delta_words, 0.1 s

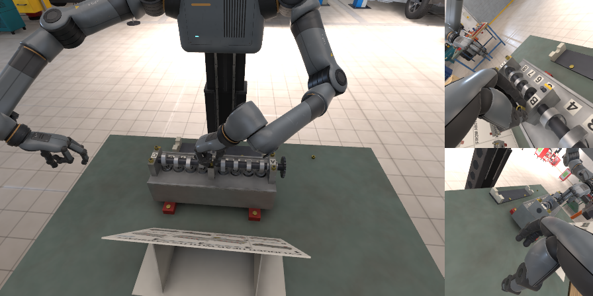R -503 519 487, 0 100 -1, 97 0 25, 72, tips 17 2 124, 28 91 125, 6 91 125, -13 40 67. L -42 509 470, 0 100 0, 96 0 -29, 5, tips 17 -36 123, 24 -58 124, 6 -57 124, -13 -41 61. Base. Camera 704, -1 69 72, 100 2 0

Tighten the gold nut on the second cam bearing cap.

R left 1 away 1 close 1t500500500i500500500m500500500r500500500 L near 2 cw 27 close 5t500490497i500504499m500505499r500499497 B500500500
